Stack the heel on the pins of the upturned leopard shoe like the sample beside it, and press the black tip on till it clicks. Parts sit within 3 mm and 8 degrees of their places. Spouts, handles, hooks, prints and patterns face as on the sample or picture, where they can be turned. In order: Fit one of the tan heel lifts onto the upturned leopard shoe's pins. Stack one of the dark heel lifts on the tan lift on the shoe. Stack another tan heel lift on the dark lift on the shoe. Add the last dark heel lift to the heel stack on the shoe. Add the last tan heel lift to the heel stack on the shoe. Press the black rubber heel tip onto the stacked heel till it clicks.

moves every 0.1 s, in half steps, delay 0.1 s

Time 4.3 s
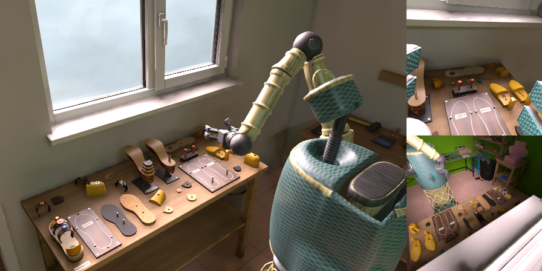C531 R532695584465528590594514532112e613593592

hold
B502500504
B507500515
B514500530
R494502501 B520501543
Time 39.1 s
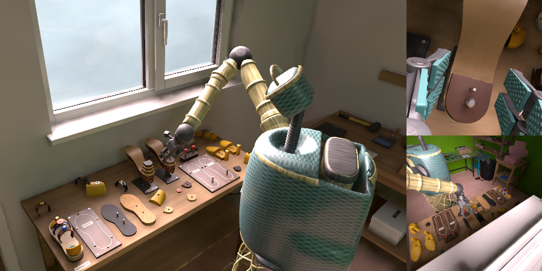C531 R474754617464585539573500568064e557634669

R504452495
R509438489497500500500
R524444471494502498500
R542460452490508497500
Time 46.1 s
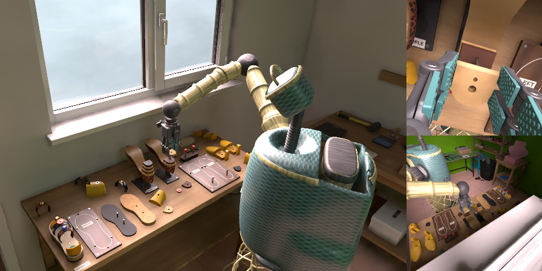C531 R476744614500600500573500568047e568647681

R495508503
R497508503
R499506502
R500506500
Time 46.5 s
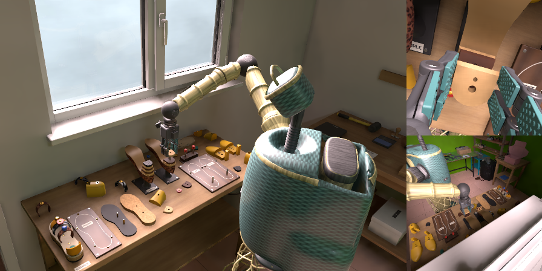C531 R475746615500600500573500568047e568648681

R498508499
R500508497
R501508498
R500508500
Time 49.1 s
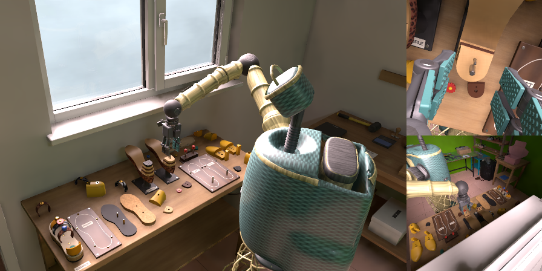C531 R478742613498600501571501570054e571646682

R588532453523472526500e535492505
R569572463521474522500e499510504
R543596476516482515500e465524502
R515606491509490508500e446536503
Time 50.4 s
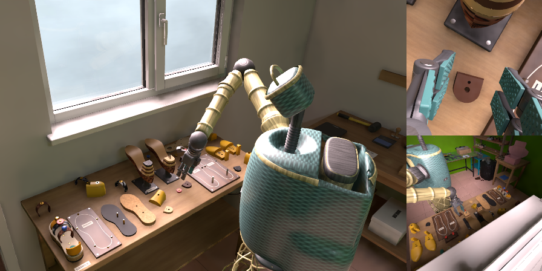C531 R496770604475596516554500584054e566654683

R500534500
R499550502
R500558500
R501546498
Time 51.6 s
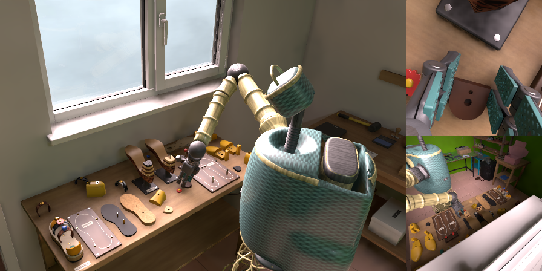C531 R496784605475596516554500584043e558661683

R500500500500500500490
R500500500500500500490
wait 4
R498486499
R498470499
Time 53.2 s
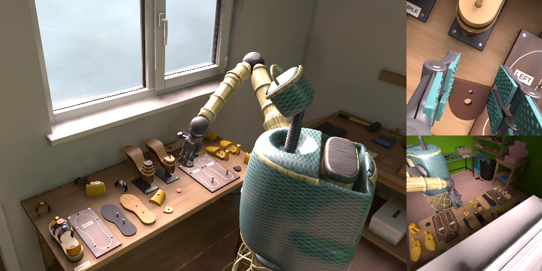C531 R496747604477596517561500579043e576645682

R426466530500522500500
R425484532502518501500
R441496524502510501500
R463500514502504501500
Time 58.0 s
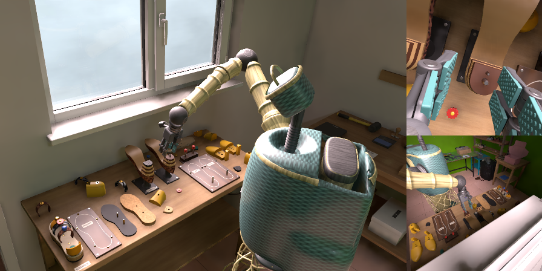C531 R473740607477595520570502571050e565639676

R509504384500470510500e448484466
R512512384501466511500e439484458
R511518385504464511500e429484448
R509530384507464513500e417488437
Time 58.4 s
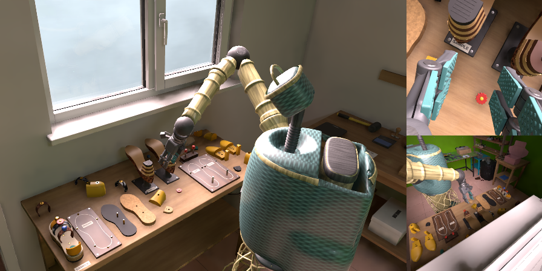C531 R476741583466593515553505585050e554634667

R510544390511466514500e404494427
R508562401511470514500
R508578414511476514500
R506586438508484512500
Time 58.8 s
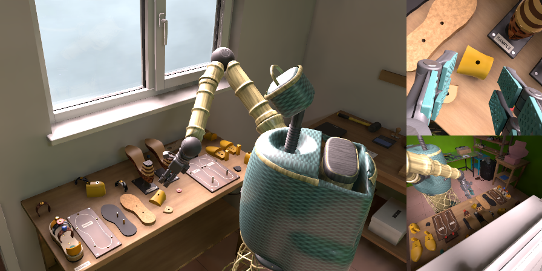C531 R478752560454588514531501595050e533632651

R505584463504490508500
R501566483
R501542496
R501518498
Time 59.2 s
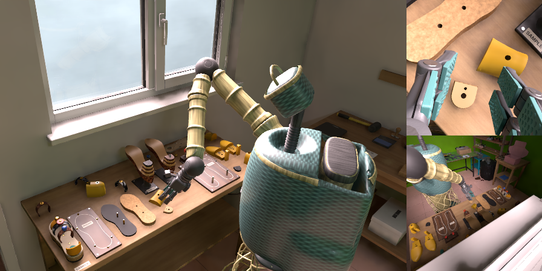C531 R479768553449585513525500597050e515642639

R501504498
hold
hold
R498516499
R497534497
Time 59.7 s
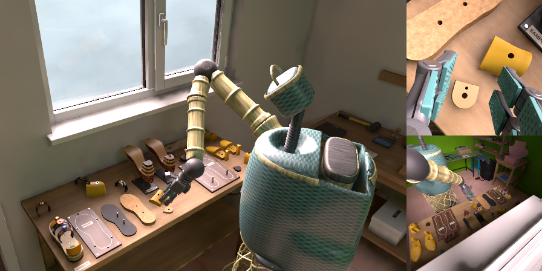C531 R479769553449585513525500597050e514644639

R497550500
R497556500
R500546500
R501528498
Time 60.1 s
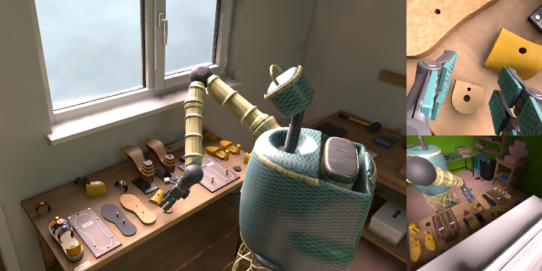C531 R478779553449585513525500597050e508652638

R501512498
hold
hold
R500498500500500500460
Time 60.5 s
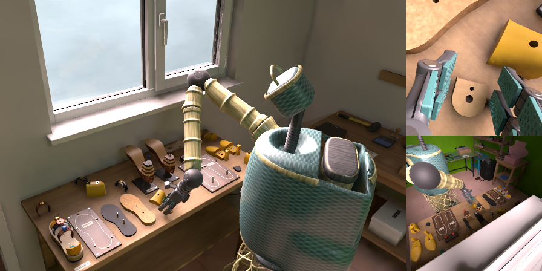C531 R478782553449585513525500597050e506656637

R500498500500500500460
R500500500500500500460
R500500500500500500490
R500500500500500500490
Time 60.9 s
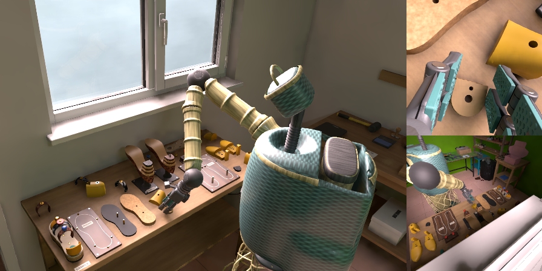C531 R478782553449585513525500597039e507656638

R500500500500500500490
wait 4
R498488499
R500472500
R500444500
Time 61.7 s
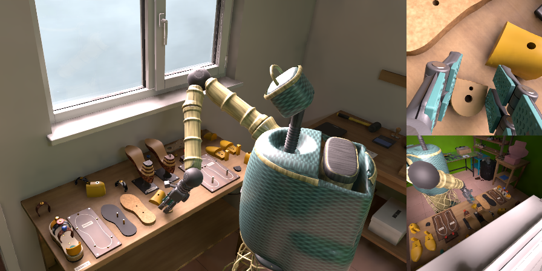C531 R478781553449585513525501597039e507655638

R502422501500502497500
R500402510495506493500
R499394523490512490500
R502396542487520487500
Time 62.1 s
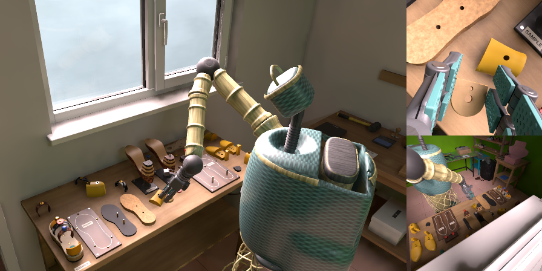C531 R478763555452587513528502596039e517642641

R500406560486526486500
R500424580487530487500
R501440594492532494500
R503460603500534500500
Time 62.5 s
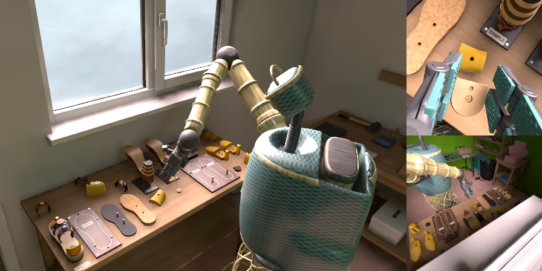C531 R478744569462592512547507588039e540632656

R505478607509536505500
R504490609518534507500e547498525
R504498609522530508500
R505502602521522506500
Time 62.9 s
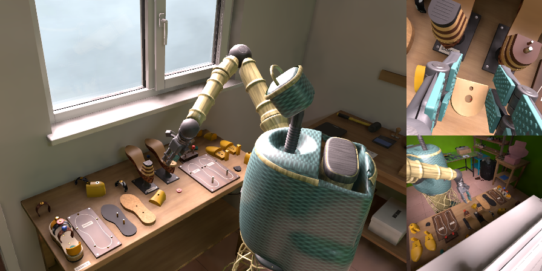C531 R479739592463589527566504575039e555631666

R505500589515514504500
R504500562509508502500
R502502538
R499500517
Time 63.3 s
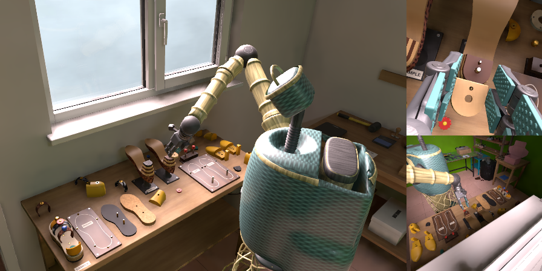C531 R480740608464585538573501568039e564632671

R499500504
hold
hold
R497500503
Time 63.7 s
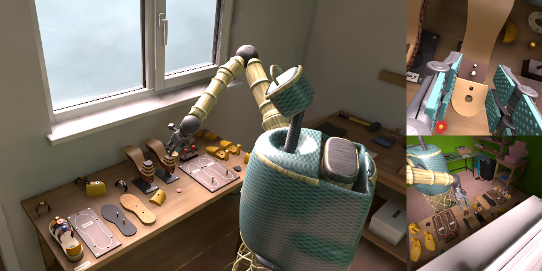C531 R480740610464585538573500568039e565633671

R494500508
R489502514
R483504517
R482504519
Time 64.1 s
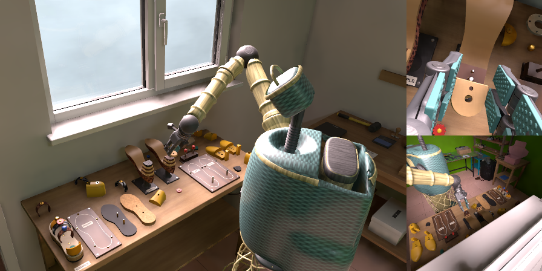C531 R478740612464585538573500568039e565634672

R485504516
R487504513
R491506508
R493508505
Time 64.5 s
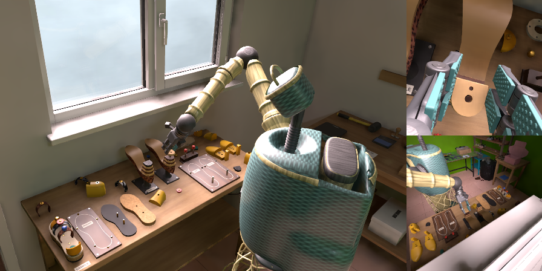C531 R474741616464585538573500568039e565635673

R497508503
R500508500
R501508498
R500508500
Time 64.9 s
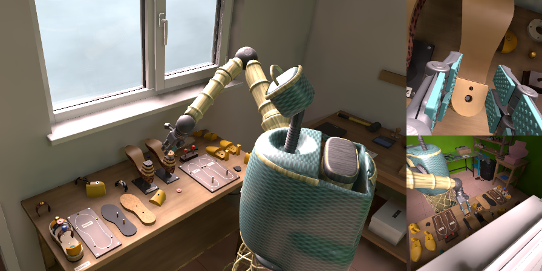C531 R474743616464585538573500568039e564636673

R500508500
R500508500
R500508497
hold
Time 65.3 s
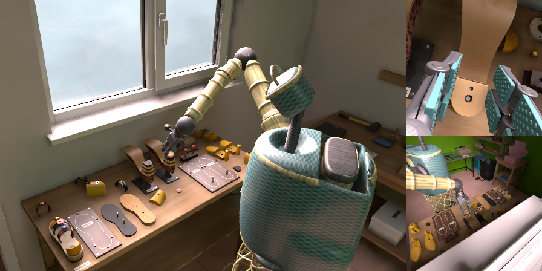C531 R474745616464585538573500568039e564637673

hold
hold
R500504500
R500508500
R500510500
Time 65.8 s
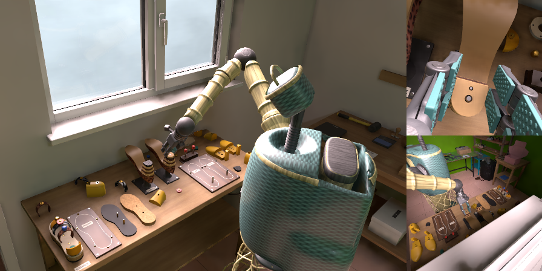C531 R474746616464585538573500568039e563637673

R501508498500500500514
hold
hold
hold
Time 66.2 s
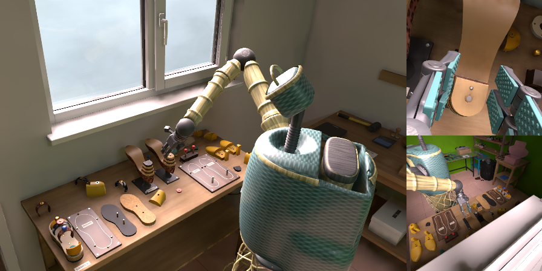C531 R474747616464585538573500568053e562638673

hold
hold
R500490500
R500478500
R500462500
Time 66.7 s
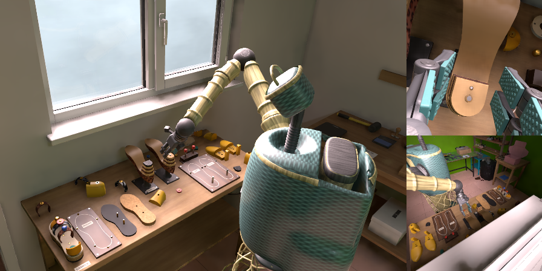C531 R474747616464585538573500568053e563637673

R498452499
R500458497
R501472498
R500486500
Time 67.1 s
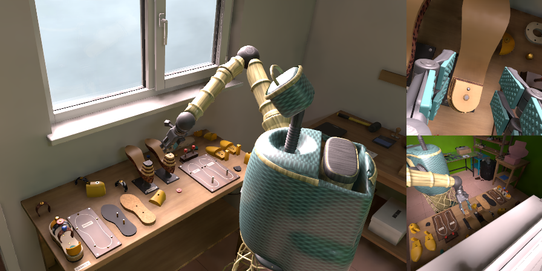C531 R474738616464585538573500568053e567634673

hold
hold
hold
B500500497
B500500489
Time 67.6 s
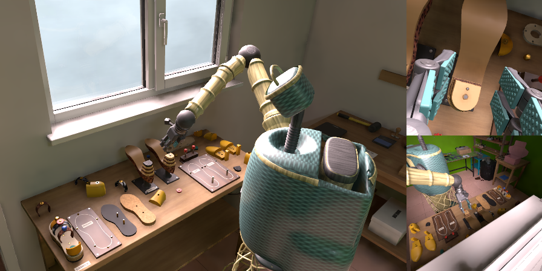C531 R474736616464585538573500568053e568633673

B500500477
R502498501 B500500465
B500500454
B500500445
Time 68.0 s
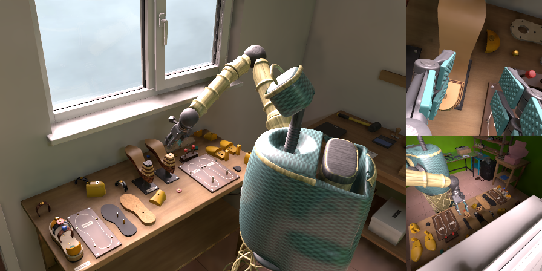C531 R483736627467585541578500562053e584633676

R503500500 B500500437
B500500430
B500500425
R502498501 B500500422
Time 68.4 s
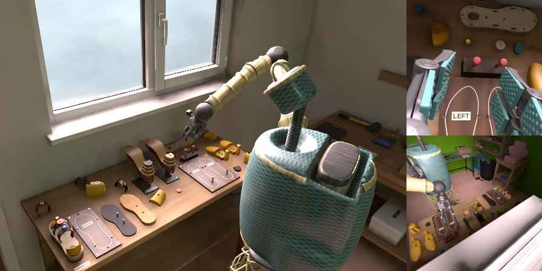C531 R504736646475585546588500548053e609633678

B500500422
B500500424
B500500428
B500500433
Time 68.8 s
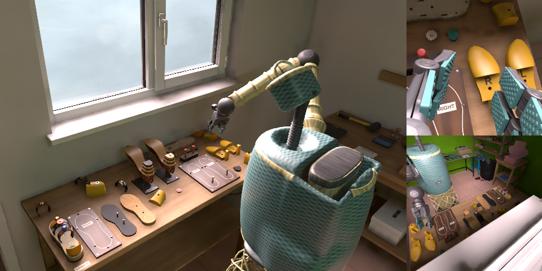C531 R538736666486585551596500527053e648633673

R497500497 B500500440
B500500448
B499500459
B499500470
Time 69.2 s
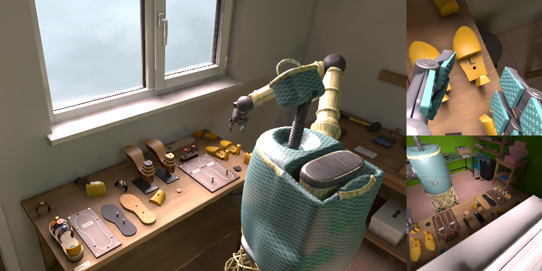C531 R567736676495585552600500509053e676633663

R497498497 B500500482
hold
R494500501
hold
